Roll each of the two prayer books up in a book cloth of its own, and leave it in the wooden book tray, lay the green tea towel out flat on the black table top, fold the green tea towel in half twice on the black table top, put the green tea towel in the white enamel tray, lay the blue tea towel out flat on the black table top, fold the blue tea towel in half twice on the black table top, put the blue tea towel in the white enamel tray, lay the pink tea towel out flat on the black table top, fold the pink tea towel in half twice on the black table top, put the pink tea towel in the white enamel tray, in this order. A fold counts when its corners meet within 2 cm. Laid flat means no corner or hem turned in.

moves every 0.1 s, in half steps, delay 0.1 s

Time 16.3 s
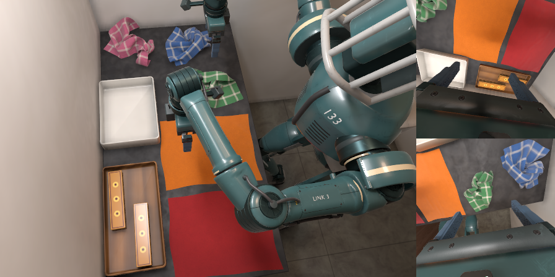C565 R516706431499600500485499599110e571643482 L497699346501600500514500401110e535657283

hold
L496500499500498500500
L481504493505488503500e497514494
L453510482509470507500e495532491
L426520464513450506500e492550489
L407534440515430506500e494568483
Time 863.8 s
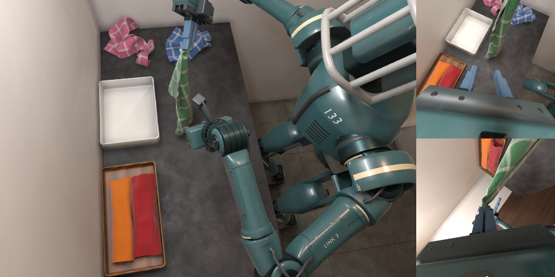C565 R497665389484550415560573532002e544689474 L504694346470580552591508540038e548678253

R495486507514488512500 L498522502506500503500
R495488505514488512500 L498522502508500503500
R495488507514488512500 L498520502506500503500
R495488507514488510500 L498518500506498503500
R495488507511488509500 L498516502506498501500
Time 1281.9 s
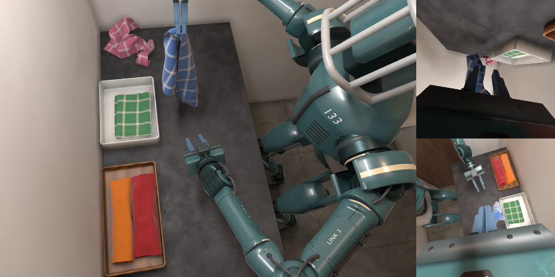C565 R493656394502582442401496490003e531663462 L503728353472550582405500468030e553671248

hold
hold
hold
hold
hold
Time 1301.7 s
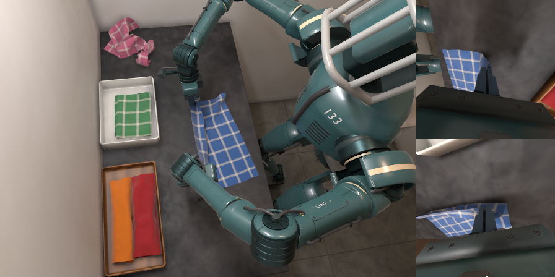C565 R498749396508598484485517597002e534681466 L512750324530595513405531491002e539658270

R471528496505500503500 L471526496498500502500e489532508
R473526496505500503500 L473524498e490538503
R473524496507500505500 L475522497
R477522497 L477520495
R480520499505500503500 L479518497498500500500
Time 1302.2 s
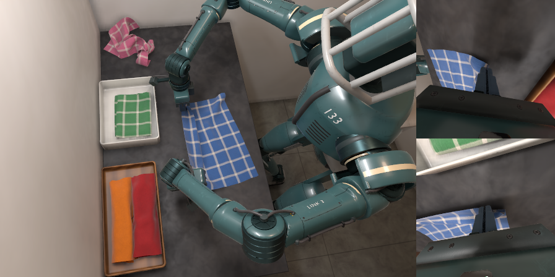C565 R491755395504599488485512598002e529683460 L505756323529595512405530490002e537666272

R480518499506500503500 L482516498
R481518496508500503500 L481514496498500502500
R483516496508500503500 L481512497
R484514498508500503500 L484512498
R486514498508500503500 L486512498
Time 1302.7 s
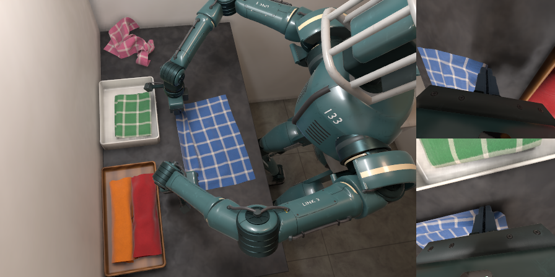C565 R486760394502600495485506599002e526685455 L500760322528595511405529490002e535670275

R486512498508500503500 L488510498498500502500
R490510499506500503500 L490508497
R494508501504500501500 L492506499
R496504501
L498500500
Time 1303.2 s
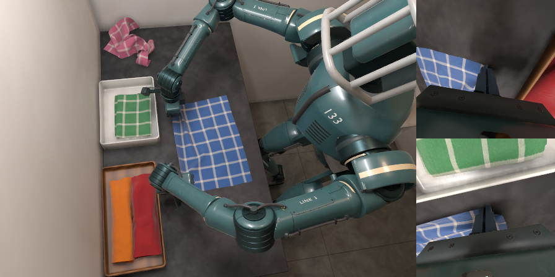C565 R483763394500600500485500599002e524686451 L497762322527596511405528490002e535672277

hold
R500500500
hold
R500502500
hold
R500504500
R500504500
R500504500
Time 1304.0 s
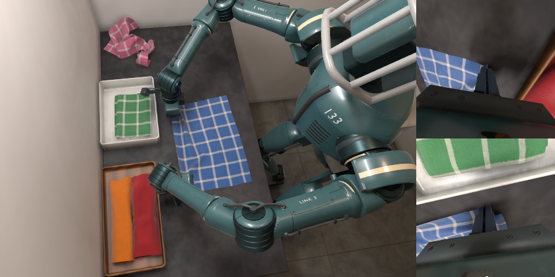C565 R483763394500600500485500599002e524686451 L497762322527596511405528490002e535672277

hold
hold
R500502500
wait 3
R500502502500500500510
R499502504500500500506
R497502505500500500506
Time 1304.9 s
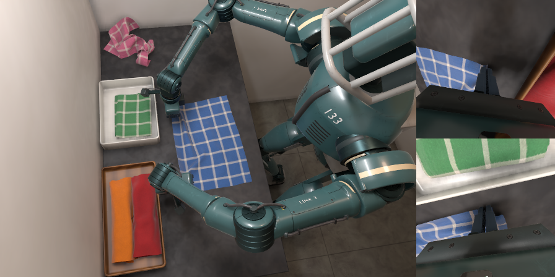C565 R483764394500600500485500599010e524686452 L497762322527596511405528490002e535672277

R497502506
R497502508500500500514
R497502508
R497502506500500500506
R497502506
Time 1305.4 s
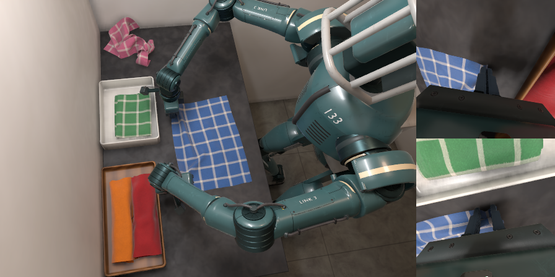C565 R482764396500600500485500599026e525686452 L497762322527596511405528490002e535672277

R497502506500500500503
hold
R496502503
hold
hold
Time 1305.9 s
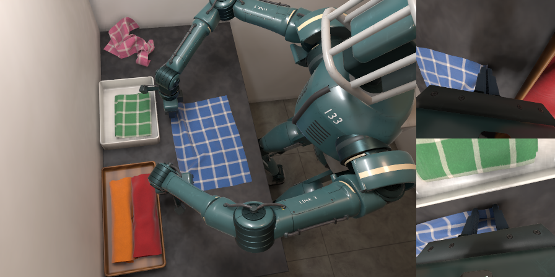C565 R481764397501600500485500599031e525686453 L497762322527596511405528490002e535672277

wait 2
R496502501 L498500500498500502500
R492502501 L496500499
R490502499 L496500499499500504500
R490502497 L496500499
R490502499 L494500499499500504500
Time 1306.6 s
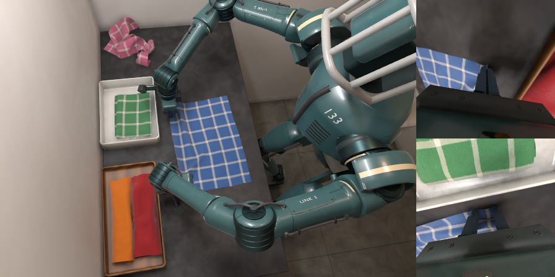C565 R479764397501600500485500599031e524687452 L496762322524597510404525490002e535671277

R488502500 L494502499499500504500
R488502500 L496502499499500504500
R490502499 L495500497499500504500
R490502499 L494500497499500504500
R492502499 L496500499499500504500
